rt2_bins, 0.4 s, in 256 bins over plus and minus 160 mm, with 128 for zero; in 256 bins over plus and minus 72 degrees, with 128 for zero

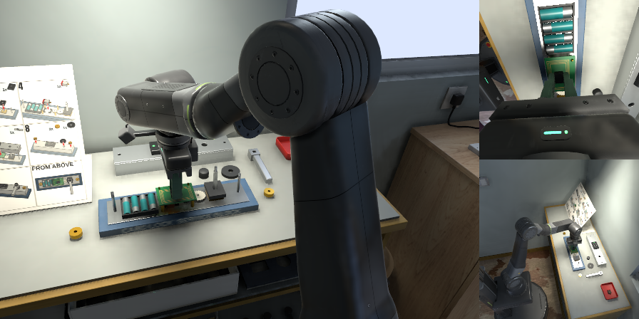R 558 160 70, 0 0 -100, 100 0 0, 17. Base. Camera -51 255 587, 76 -29 -58, -31 -95 7

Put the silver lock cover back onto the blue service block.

0 129 128 128 128 128 128 79 128 128 128
